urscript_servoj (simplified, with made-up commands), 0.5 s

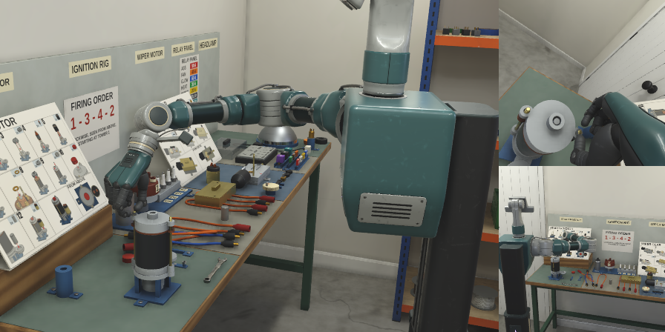R joints 78 56 -82 95 104 -59 -38, 548 -153 178, -1 -1 -100, 34 94 -1, 7, tips 17 32 107, 18 63 108, 7 44 74, -10 40 66, -22 39 59. Torso joints 786. Base. Camera 158 1017 656, 11 -95 -28, -99 -13 4
servoj([1.3617, 0.9735, -1.4304, 1.6559, 1.8219, -1.0224, -0.6620])
rq_move(237)
set_thumb([0.017, 0.032, 0.107])
set_index([0.018, 0.063, 0.108])
set_middle([0.007, 0.044, 0.074])
set_ring([-0.010, 0.040, 0.066])
set_little([-0.022, 0.039, 0.059])
set_torso([0.786])
set_base([0.000, 0.000, 0.0000])

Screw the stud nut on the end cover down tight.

servoj([1.3983, 0.6884, -1.4344, 1.2356, 2.0723, -1.6227, -1.6650])
rq_move(238)
set_little([-0.021, 0.039, 0.059])
set_torso([0.787])
set_base([0.000, 0.000, 0.0003])
